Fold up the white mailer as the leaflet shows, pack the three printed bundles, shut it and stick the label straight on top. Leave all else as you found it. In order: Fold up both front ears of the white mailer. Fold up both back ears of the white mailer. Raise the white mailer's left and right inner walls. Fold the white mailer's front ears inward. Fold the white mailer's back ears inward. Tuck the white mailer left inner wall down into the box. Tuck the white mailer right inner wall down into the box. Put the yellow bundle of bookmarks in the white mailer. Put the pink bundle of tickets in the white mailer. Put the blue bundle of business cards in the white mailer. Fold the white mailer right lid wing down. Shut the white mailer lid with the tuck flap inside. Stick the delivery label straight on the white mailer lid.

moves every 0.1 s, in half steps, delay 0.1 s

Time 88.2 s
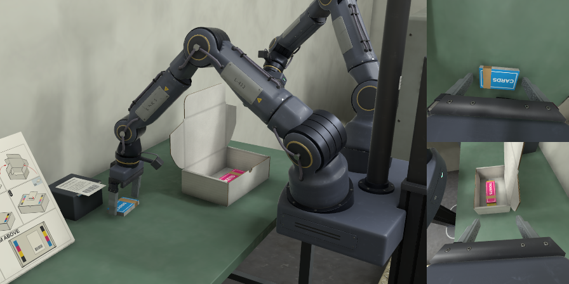C520 R538626683463574444417500556080e594533664 L440672595487599505463500407110e499556575

L501508498
hold
hold
hold
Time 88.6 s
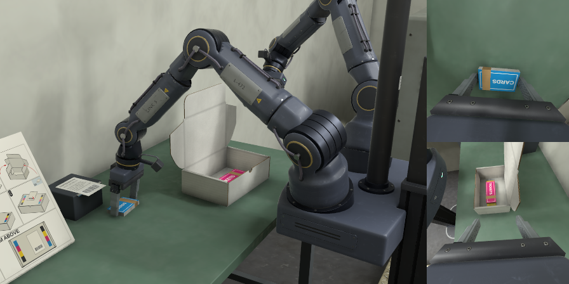C520 R538626683463574444417500556080e594533664 L440673594487599505463499407085e499557575

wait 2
L501492498
L501482498
L503462499
L503444499
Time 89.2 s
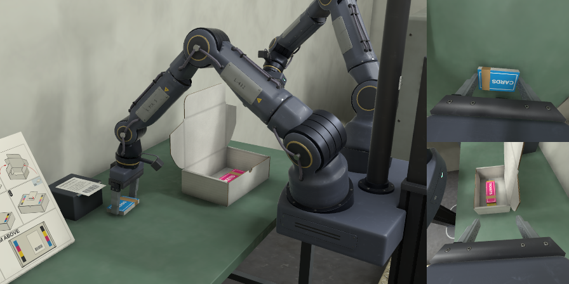C520 R538626683463574444417500556080e594533664 L440671594487599505463499407084e500555575

L501428498
L501426498
L501450498
L501480498
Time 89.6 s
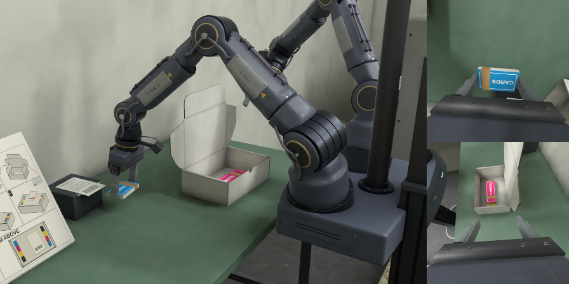C520 R538626683463574444417500556080e594533664 L440657594487599505463499407084e505547572

hold
hold
hold
hold
L530466484500502500500
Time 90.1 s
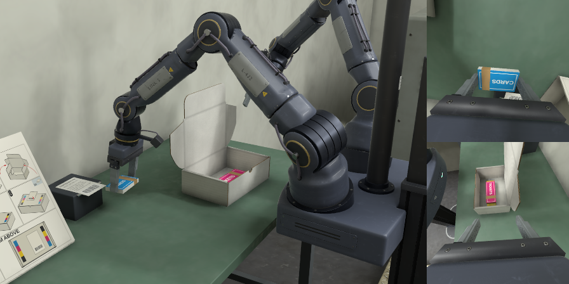C520 R538626683463574444417500556080e594533664 L440656594487599505463499407084e505547572

L564438470500504500500e552436471
L594442460502508501500e566426460
L608466455501512498500e564434454
L620484459499516497500
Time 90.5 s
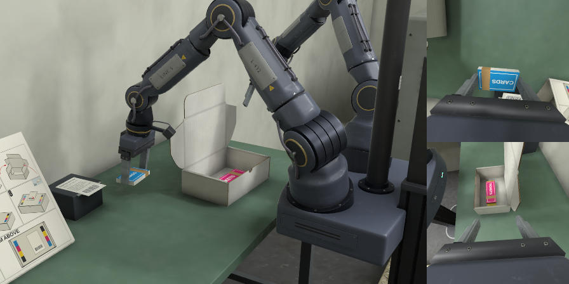C520 R538626683463574444417500556080e594533664 L455647588487599506459500409084e517533563

L624496474498518499500
L622506501500516500500
L617510530501514498500
L608508558500510500500
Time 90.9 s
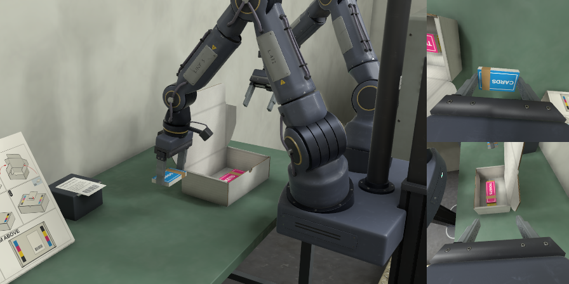C520 R538626683463574444417500556080e593533664 L480646586488599507448500414084e530525559

L593506580500506500500
L580502597
L568500605
L565498608
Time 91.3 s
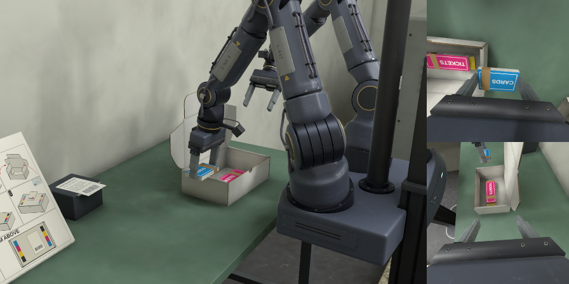C520 R538626683463574444417500556080e593533664 L499648604488599507445499417084e542526571

L565500608
L564506605e554530565
L560522597
L540560566
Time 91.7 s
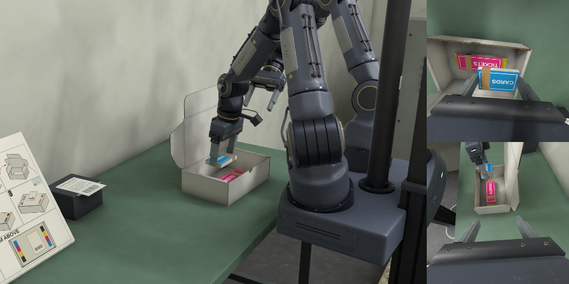C520 R538626683462574444417500556080e593533664 L512649627488599507445499416084e553532585

L517592528
L502578505
L499542497
L501518496
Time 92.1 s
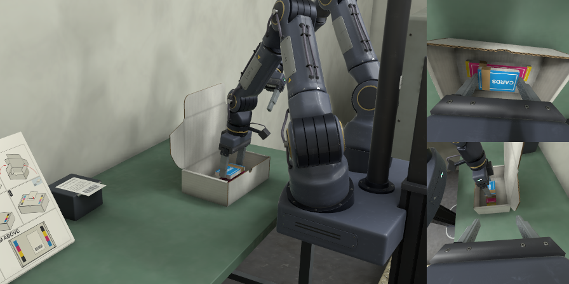C520 R538626683463574444417500556080e593533664 L516664634488599507445500416084e551541596

L500510496
L499506497
hold
L501500498
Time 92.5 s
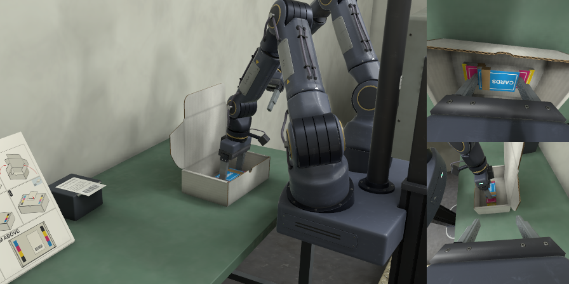C520 R538626683462574444417500556080e593533664 L516667634488599508445500416084e550542596

hold
hold
L501500498500500500520
hold
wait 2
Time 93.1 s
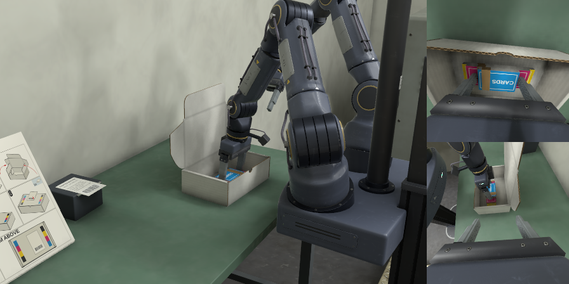C520 R538626683462574444417500556080e593533664 L516667634488599507445499417105e550543597

hold
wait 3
L499496497
L499492497
L501462496
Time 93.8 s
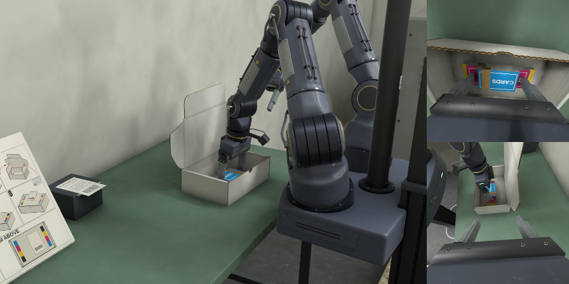C520 R538626683462574444417500556080e593533664 L516666634488599507445500417104e550542596

L501414496
L491398475
L474422436
L459452404
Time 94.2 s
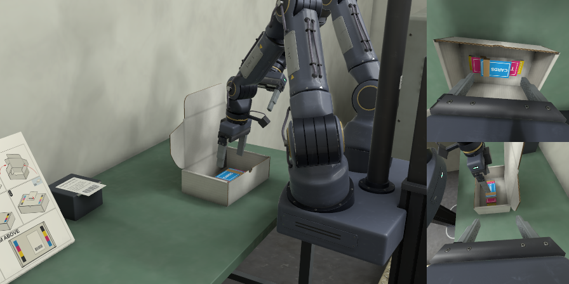C520 R538626683462574444417500556080e593533664 L514649628488599508445500417104e553531583

L451472386
L451482390502486490500
L455480407504460474500
L460476422507440462500e436490440
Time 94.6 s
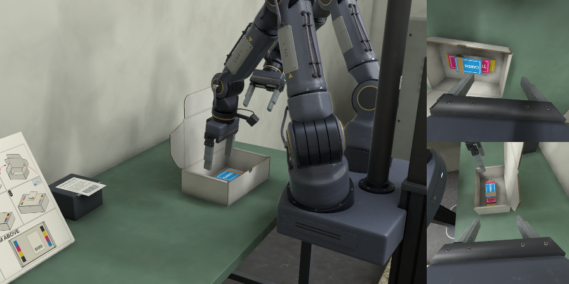C520 R538626683462574444417500556080e593533664 L504644606496600508456506410104e542524567

L462474429508434458500
L462472438509434456500
L461472448509434456500
L458470464508434458500
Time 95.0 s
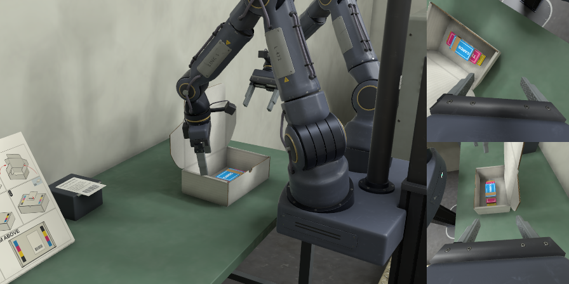C520 R538626683462574444417500556080e593533664 L495637592523595521514518403104e530524556

L457468478508434458500
L455464495509434456500
L455464506509434456500
L454464514508434458500
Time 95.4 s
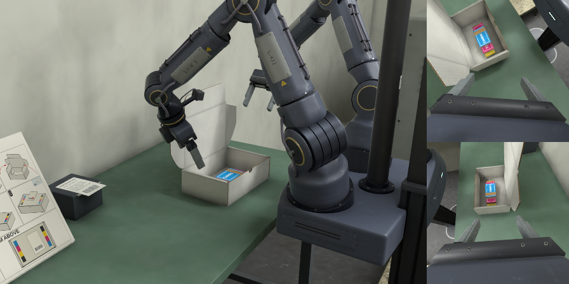C520 R538626683462574444417500556080e593533664 L486631591536585539558513419104e520527553

L453462516508436458500e467520506
L462470513507450466500
L483486506
L499496502501494498500
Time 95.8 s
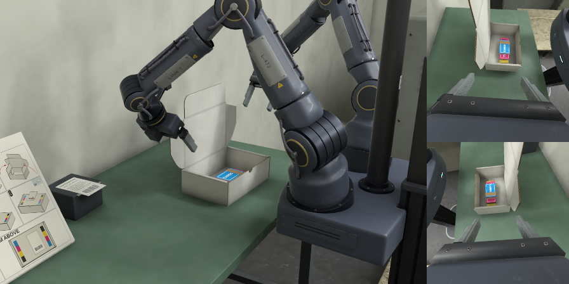C520 R538626683463574444417500556080e593533664 L478625594537574555583500444104e515531554

hold
hold
R472482489500500500470 L485506511500500500464
R444464478 L469510524
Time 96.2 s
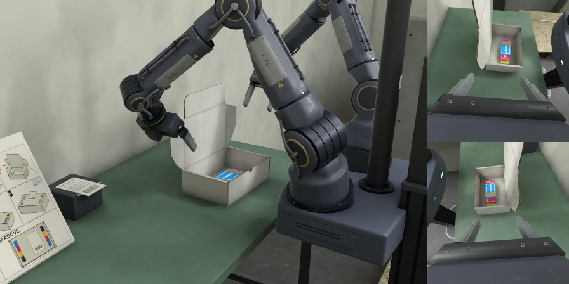C520 R536624682462574444417500556080e593532663 L477626595537574556584500445104e515531555

R431458473 L462512530
R431458473 L462512530
R433470469 L464512531
R436486461500498500500 L463510528502500501500
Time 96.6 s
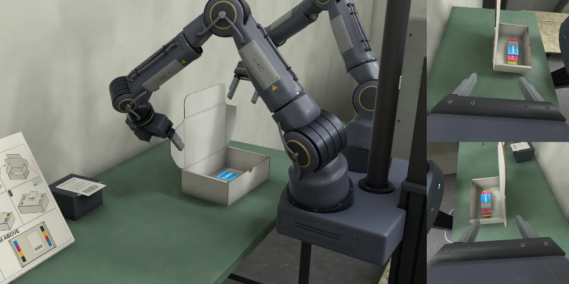C520 R521617676463574444417500556080e589532660 L469629602537574555583499445079e509537560

R445516454 L462510530
R458542453 L462512530
R469556453 L464510531
R472556457e464518494 L467510528
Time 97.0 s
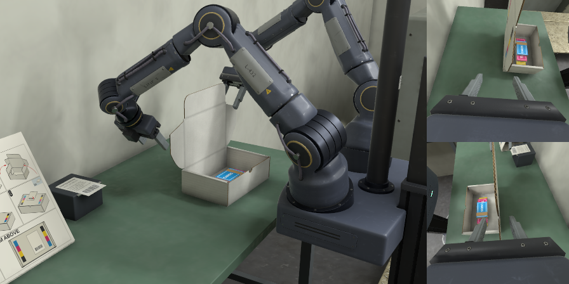C520 R511624666464574444416501555050e582534659 L460631608537574556583500445068e503544564

R485536473e474512496 L481506516
R496512490
L502496501
hold
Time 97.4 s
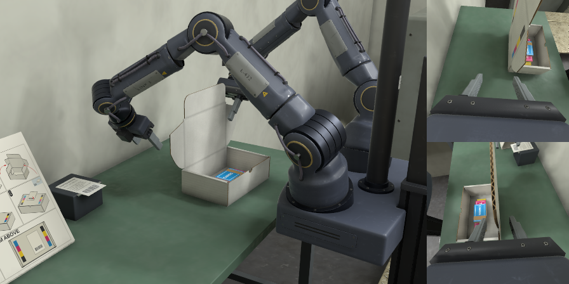C520 R509629663463574444416500555050e579535658 L458632611537574556583500445068e501547566

hold
hold
R503498499
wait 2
R503498499500500500460 L508498507
R503498499500500500460 L515498517
R502498501500500500460 L521498523e512498518
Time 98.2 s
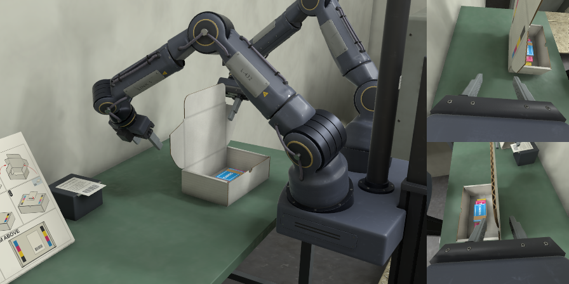C520 R509628663463574444416501555050e579535658 L459632613537574556583500445068e502546566

L521498523
L517500517
R501498498502500501463 L513498512
L514498501
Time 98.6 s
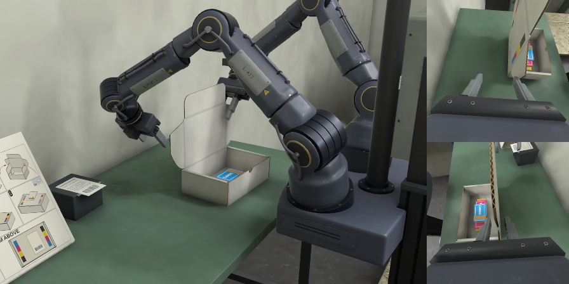C520 R509628663463574444416500555015e579535658 L462632617537574556583500445068e504545569

L518498492
L522498487
L522498487
L524498488
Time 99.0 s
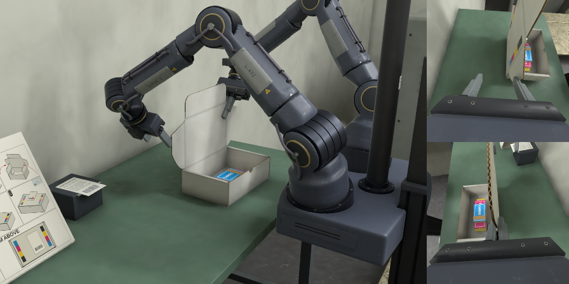C520 R509628663463575444416500555003e579535658 L465632615537574556583500445068e507542567

L529498488
L537498493
L543498500
L548498509
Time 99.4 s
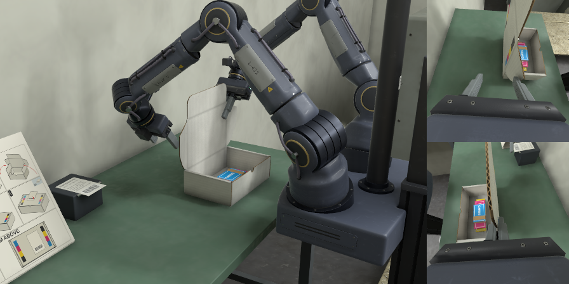C520 R509628663464575444416500554003e579536658 L471632613537574556583500445068e510539566

L550500516
L546498525
L540498533
L534498539
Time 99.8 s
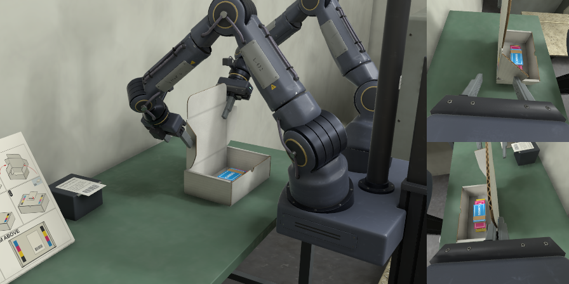C520 R509628663464575444416500554003e579536658 L481632617537574556583500444068e515535566

L529498542e516502524
L520498540
L513500538500500500500
L506500522
